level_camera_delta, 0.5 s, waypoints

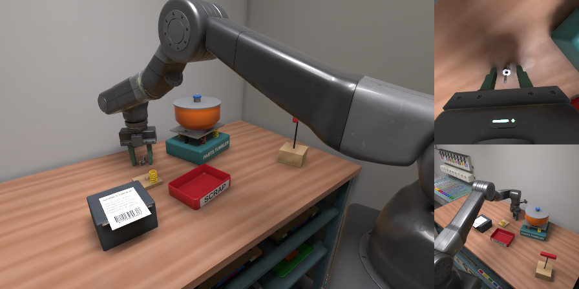R -258 390 705, 0 100 0, 98 0 18, 44. Base. Camera 402, 0 42 91, 100 0 0

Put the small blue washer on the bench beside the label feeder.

R526351515500500500504
